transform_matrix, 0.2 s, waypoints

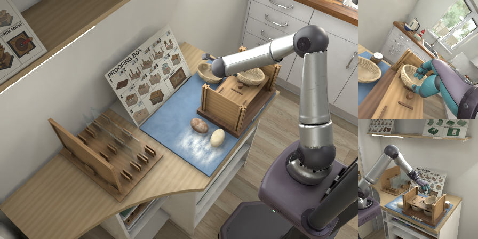R 521 -238 214, -3 -30 -95, 6 -95 30, 21, tips 15 28 125, 24 65 125, 7 65 125, -10 40 66, -22 39 60. Base. Camera 37 675 1283, 39 -42 -82, -74 -67 -1
matrix: 0.998 0.056 -0.025 0.521 0.046 -0.953 -0.299 -0.238 -0.041 0.297 -0.954 0.214; gripper: 0.021; thumb: 0.015 0.028 0.125; index: 0.024 0.065 0.125; middle: 0.007 0.065 0.125; ring: -0.010 0.040 0.066; little: -0.022 0.039 0.060
base: 0.000 0.000 0.000

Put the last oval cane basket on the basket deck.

matrix: 0.999 0.051 -0.007 0.577 0.047 -0.965 -0.258 -0.228 -0.019 0.257 -0.966 0.202; gripper: 0.022; thumb: 0.015 0.029 0.124; little: -0.021 0.040 0.059
